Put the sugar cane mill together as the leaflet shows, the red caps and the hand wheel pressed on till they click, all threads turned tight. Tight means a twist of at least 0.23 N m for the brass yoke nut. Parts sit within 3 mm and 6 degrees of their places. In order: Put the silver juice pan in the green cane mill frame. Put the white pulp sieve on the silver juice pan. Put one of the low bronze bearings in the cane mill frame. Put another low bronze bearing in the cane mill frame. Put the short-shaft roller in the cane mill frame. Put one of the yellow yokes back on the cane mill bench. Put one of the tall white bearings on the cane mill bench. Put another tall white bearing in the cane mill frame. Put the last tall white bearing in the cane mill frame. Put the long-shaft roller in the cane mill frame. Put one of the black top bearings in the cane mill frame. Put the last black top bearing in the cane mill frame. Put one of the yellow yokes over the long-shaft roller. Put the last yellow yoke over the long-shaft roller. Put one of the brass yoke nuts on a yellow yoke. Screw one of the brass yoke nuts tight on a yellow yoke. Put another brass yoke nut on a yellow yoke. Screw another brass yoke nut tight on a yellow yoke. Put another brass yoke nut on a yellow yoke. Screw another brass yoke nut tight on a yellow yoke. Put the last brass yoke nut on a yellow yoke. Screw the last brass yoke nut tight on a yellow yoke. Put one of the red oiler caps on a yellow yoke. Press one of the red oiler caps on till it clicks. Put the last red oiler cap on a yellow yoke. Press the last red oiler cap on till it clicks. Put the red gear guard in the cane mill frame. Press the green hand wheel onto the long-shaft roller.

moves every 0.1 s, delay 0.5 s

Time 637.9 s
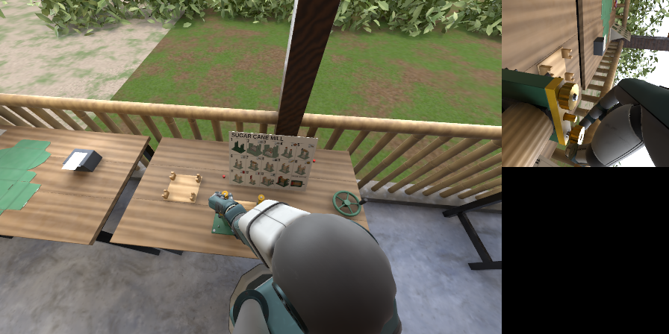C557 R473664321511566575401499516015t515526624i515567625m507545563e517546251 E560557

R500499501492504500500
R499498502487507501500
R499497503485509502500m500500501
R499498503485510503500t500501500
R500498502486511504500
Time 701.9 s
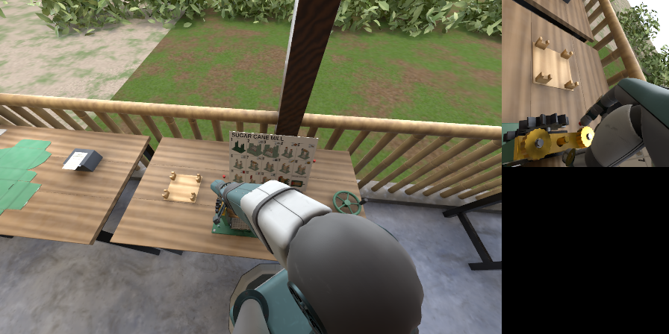C557 R473665320509599508433500574023t515520624i515574626m506543574e521544250 E560557

R500500500
hold
hold
hold
hold
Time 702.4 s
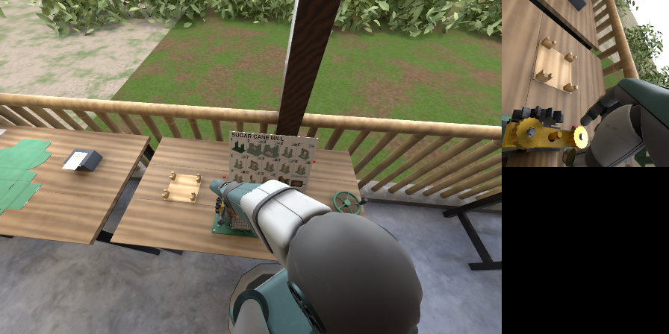C557 R473665322514598517424500565023t515520624i515574626m506543574e521544250 E560557

hold
R501500501
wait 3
Rt500503500i500494500
hold
Rt500503500i500494500
Rt500504500i500493500
Ri500494500
Rt499504500i500493500
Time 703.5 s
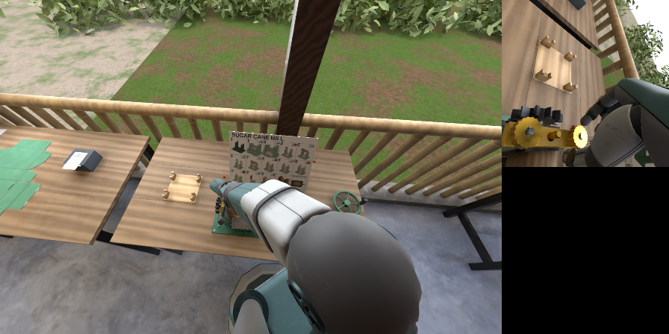C557 R473665322514598516425500566023t515520624i515574626m506543574e521544250 E560557

Rt499504500i500498499
Rt500507498i501490497
Rt503524492i505474489m500500497
Rt505538483i508461479
R500499499t505542480i509458475m500500497
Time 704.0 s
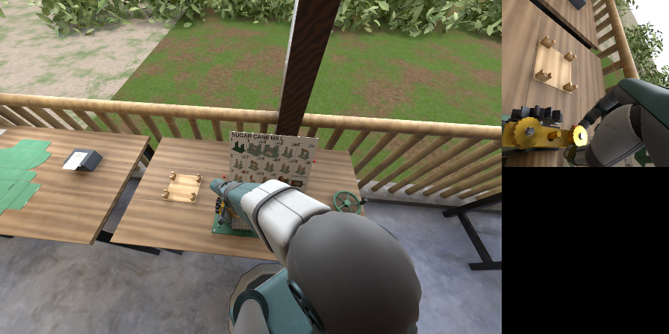C557 R473665322514598516425500566013t515525624i515564626m506543574e521544250 E560557

Rt506542479i509458475m500500497
R501499500499502501500m500500497
R501499500497506503500m500500497
R501499501495509505500m500500497
R501499501494510505500
R501499501496508504500t510542479m500500497
R501499500498504502500
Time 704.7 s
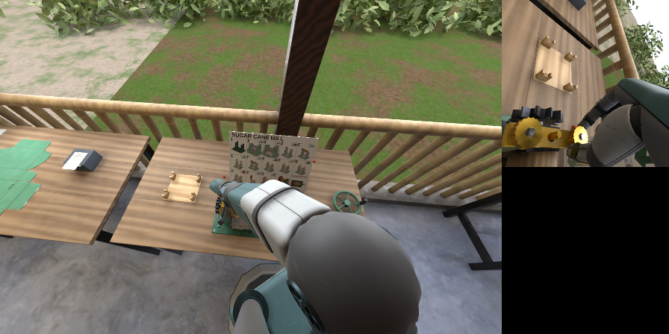C557 R473665322514598516425500566009t514528624i516562625m506544570e521544250 E560557

Rt512542479m500500497
hold
hold
R501499500498503502500t513542479m500501498
R502499501497507503500
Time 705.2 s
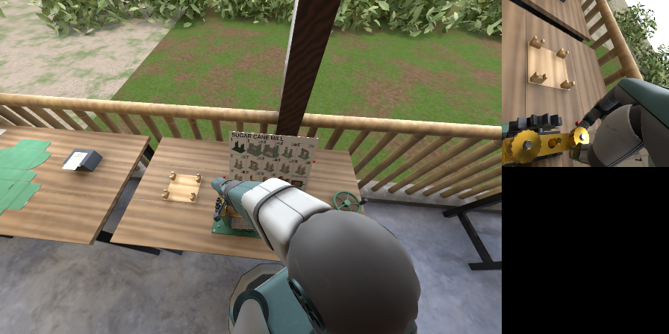C557 R473665322508599507435499576009t510528624i516561625m506544566e521544251 E560557

R502499501497508504500
R502499501497508504500
R501499500t515542478
R500499499499502501500
hold
hold
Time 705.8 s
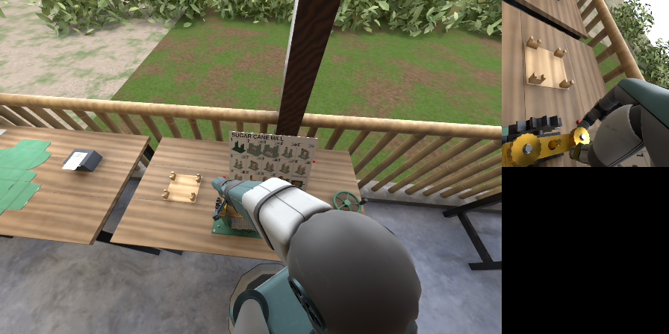C557 R473665322506600505438500579010t510528624i516561625m506545563e521544251 E560557

R500499499499503502500
R500499500498506503500t516541478i510459476
R500499500497507504500
R500499499497508504500
R500499499498505503500
